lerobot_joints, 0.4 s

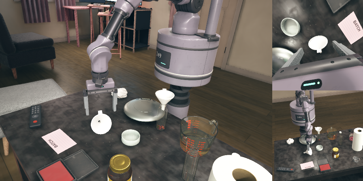R joints -18 76 67 -14 43 105, 561 161 122, -1 -3 -100, 99 -11 0, 110. Torso joints 122. Camera 766 898 603, -41 -80 -45, -90 43 5
{"j1.pos": -17.7, "j2.pos": 76.5, "j3.pos": 67.3, "j4.pos": -13.9, "j5.pos": 43.1, "j6.pos": 104.9, "grip.pos": 100, "t1.pos": 122.3}

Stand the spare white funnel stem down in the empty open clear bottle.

{"j1.pos": -17.6, "j2.pos": 82.5, "j3.pos": 62.0, "j4.pos": -13.8, "j5.pos": 42.3, "j6.pos": 105.1, "grip.pos": 93, "t1.pos": 122.3}
